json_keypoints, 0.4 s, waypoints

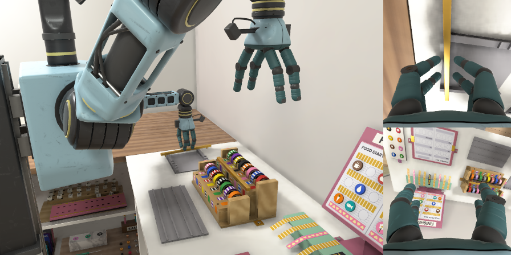R 392 -266 416, 0 0 -100, 0 100 0, 112, tips 19 -66 131, 19 66 131, -19 66 131, -19 -66 131. L 552 415 44, 1 0 -100, -8 -100 0, 23, tips 19 20 131, 19 -20 131, -19 -20 131, -19 19 131. Base. Camera -15 -735 532, 44 85 -30, 88 -47 -3
{"right": {"points": [392.6, -266.7, 536.3, 392.4, -332.3, 416.2, 392.6, -200.6, 416.4], "thumb": [18.6, -65.8, 131.2], "index": [18.6, 65.7, 131.2], "middle": [-18.6, 65.7, 131.2], "ring": [-18.6, -65.7, 131.2]}, "left": {"points": [550.6, 415.3, 163.7, 549.9, 393.4, 43.7, 553.5, 436.2, 43.6], "thumb": [18.7, 19.6, 130.9], "index": [18.6, -19.5, 131.3], "middle": [-18.6, -19.5, 130.9], "ring": [-18.6, 19.3, 131.1]}, "base": [0.0, 0.0, 0.000]}

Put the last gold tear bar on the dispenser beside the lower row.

{"right": {"points": [392.7, -266.6, 536.3, 392.5, -332.2, 416.2, 392.6, -200.5, 416.4]}, "left": {"points": [551.0, 414.9, 151.8, 549.8, 402.3, 31.8, 551.9, 427.9, 31.9], "thumb": [18.7, 10.8, 131.0], "index": [18.6, -9.5, 131.3], "middle": [-18.6, -11.1, 131.0], "ring": [-18.6, 10.9, 131.1]}}
